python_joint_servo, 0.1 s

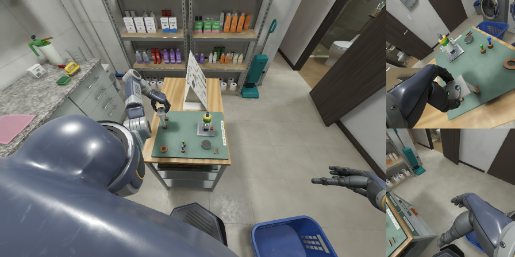R joints 68 35 -47 125 43 -104 61, 436 -262 300, 17 57 -80, 79 -57 -23, 96, tips 15 -12 123, 21 106 124, 4 106 125, -13 107 122, -28 104 102. L joints 49 56 0 40 36 -106 -102, 482 503 153, -1 0 -100, -50 86 1, 46, tips 15 -12 124, 23 -73 125, 7 -73 125, -10 -40 59, -21 -39 53. Torso joints 735. Head 32 53. Camera 103 34 728, 50 32 -80, 53 -85 -1
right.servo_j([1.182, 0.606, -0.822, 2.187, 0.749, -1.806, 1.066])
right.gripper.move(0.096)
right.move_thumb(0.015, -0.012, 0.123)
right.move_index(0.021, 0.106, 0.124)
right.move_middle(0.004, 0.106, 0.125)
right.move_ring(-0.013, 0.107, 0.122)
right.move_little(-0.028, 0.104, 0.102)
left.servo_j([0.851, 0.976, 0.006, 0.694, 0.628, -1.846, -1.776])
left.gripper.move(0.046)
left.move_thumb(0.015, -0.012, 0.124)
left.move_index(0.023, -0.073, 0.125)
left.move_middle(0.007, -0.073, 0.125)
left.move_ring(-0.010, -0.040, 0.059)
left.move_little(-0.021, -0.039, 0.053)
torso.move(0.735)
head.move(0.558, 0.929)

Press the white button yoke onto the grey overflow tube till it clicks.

left.servo_j([0.851, 0.976, 0.006, 0.695, 0.628, -1.847, -1.776])
left.gripper.move(0.031)
left.move_thumb(0.018, -0.048, 0.116)
left.move_index(0.021, -0.054, 0.120)
left.move_middle(0.006, -0.054, 0.118)
left.move_ring(-0.010, -0.041, 0.057)
